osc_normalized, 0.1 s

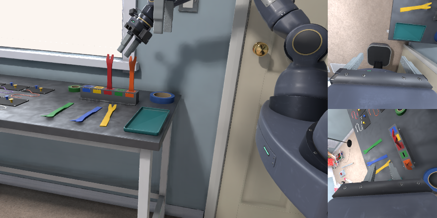R 650 -360 221, 50 27 -82, -28 -85 -45, 38. L 441 -33 328, 0 0 -100, 0 -100 0, 110. Camera 325 588 344, 15 -93 -33, -98 -18 7

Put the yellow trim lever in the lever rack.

[0.038, 0.081, -0.039, 0.036, 0.107, -0.100, 0.31, -0.002, 0.027, 0.002, 0.000, 0.000, 0.000, -1.00]
